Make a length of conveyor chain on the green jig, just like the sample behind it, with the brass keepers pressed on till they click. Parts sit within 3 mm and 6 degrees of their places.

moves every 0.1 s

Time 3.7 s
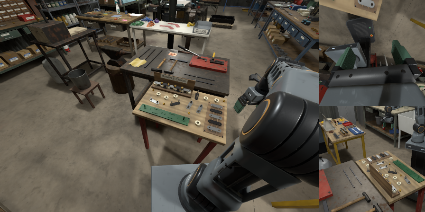C548 R599601333500600500600500503094e544538270

hold
B502500506
B505500521
B509500536
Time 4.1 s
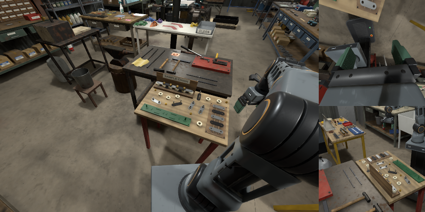C548 R599601333500600500600500503094e544538269

R499500501 B511500542
B509500534
B505500516
R501499498 B511500502
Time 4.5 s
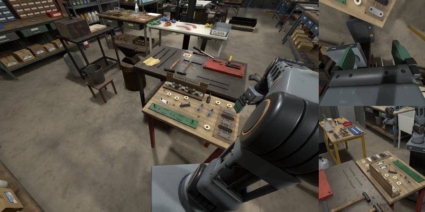C548 R599601333500600500600500503094e544538270

R501500499 B525500497
B538500499
B542500500
B538500500
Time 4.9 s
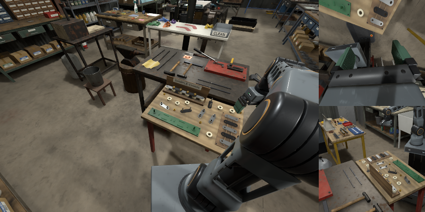C548 R599601333500600500600500503094e544538267

B525500500
B510500498
B504500489
B506500475
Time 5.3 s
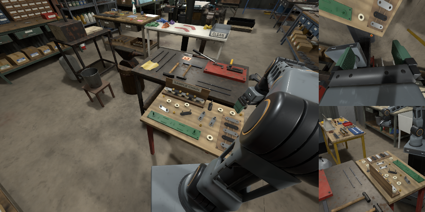C548 R599601333500600501600500503094e544538270

B510500461
R501500501 B513499449
B515499439
R501500500 B517499432
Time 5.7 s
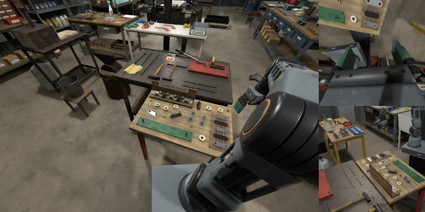C548 R599601333500600500600500503094e544538269

B519499429
B519499426
B519499428
B518499433
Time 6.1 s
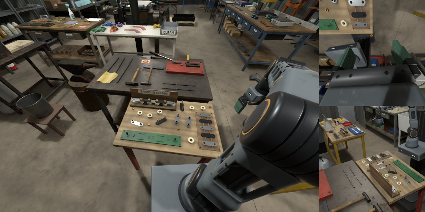C548 R599601333500600500600500503094e544538269

B516499440
B513499450
B510499462
B506500477
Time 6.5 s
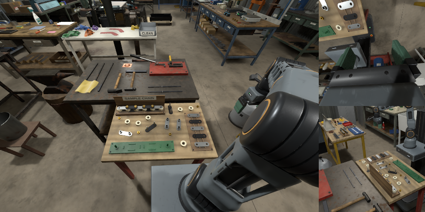C548 R599601333500600500600500503094e544538269

R499500500 B503500490
hold
hold
hold
R492505506500504500500
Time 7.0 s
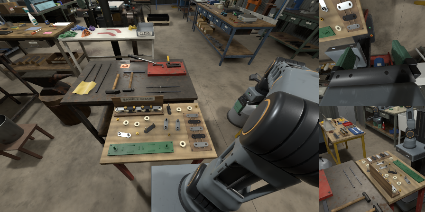C548 R599601333500600500600500503094e544538270

R483512514500509500500
R471521524500515500500
R462527531500520500500
R457530535500523500500
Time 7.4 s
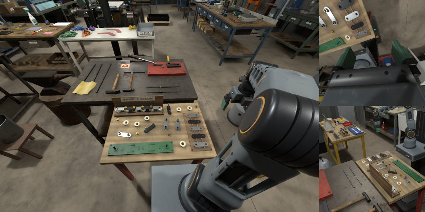C548 R587609343500600500598500482094e544538273

R457531535500523500500
R458531534500523500500
R457530535501523500500
R457530536501523500500
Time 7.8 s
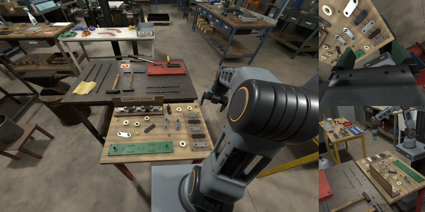C548 R569623358501600500586499449094e545540284

R457530535501523501500
R457531535501523501500
R457531536501524500500
R457531536500523500500
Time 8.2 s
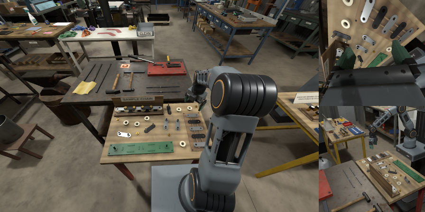C548 R550636374501600500563499422094e542547300

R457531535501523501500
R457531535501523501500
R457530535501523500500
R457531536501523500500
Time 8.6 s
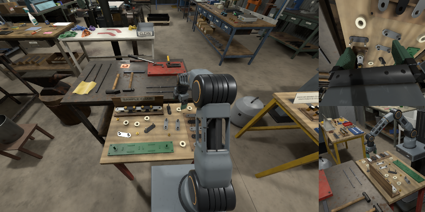C548 R532650389500600500532499405094e535558316

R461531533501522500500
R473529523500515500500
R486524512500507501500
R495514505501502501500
